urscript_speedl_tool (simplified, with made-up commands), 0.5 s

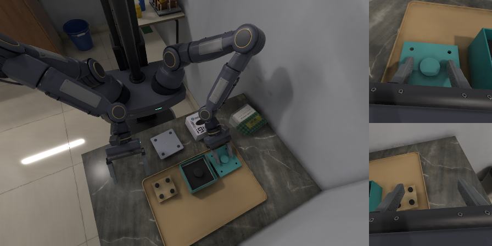R -155 650 165, 24 58 -78, -96 0 -30, 99. L 218 786 284, 38 58 -72, -88 0 -47, 61. Base. Camera 818, 4 86 51, 100 -5 0

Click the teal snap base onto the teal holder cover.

right: speedl(in_tool([0.000, 0.000, 0.000, 0.00, 0.00, 0.00]), a=5)
right: rq_move(26)
left: speedl(in_tool([0.001, 0.000, 0.000, 0.00, 0.00, 0.00]), a=5)
left: rq_move(204)
set_base([0.000, 0.000, 0.000])
